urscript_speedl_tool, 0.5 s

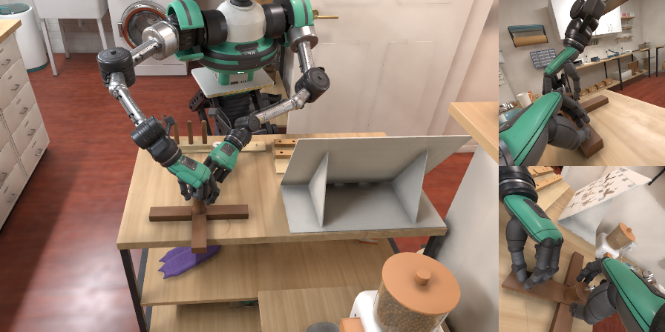R -114 692 772, -1 100 0, 99 1 -12, 39, tips 15 20 125, 24 74 126, 6 74 125, -10 40 66, -21 40 59. L -120 720 869, -54 78 -30, 12 43 89, 5, tips 16 -37 124, 24 -57 125, 6 -57 125, -10 -40 66, -22 -39 59. Base. Camera 757, 2 61 80, 100 -3 0

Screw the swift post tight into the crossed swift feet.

speedl(in_tool([-0.002, 0.001, -0.002, -0.02, 0.00, -0.98]), a=5) # right
rq_move(151) # right
set_thumb([0.000, 0.000, 0.000]) # right
set_index([0.000, 0.000, 0.000]) # right
set_middle([0.000, 0.000, 0.000]) # right
set_ring([0.000, 0.000, 0.000]) # right
set_little([0.001, -0.002, 0.003]) # right
speedl(in_tool([0.000, 0.000, 0.000, 0.00, 0.00, 0.00]), a=5) # left
rq_move(204) # left
set_thumb([-0.002, 0.000, 0.001]) # left
set_index([0.000, 0.000, 0.000]) # left
set_middle([0.000, 0.000, 0.000]) # left
set_ring([0.000, 0.000, 0.000]) # left
set_little([0.000, 0.000, 0.000]) # left
set_base([0.000, 0.000, 0.000])
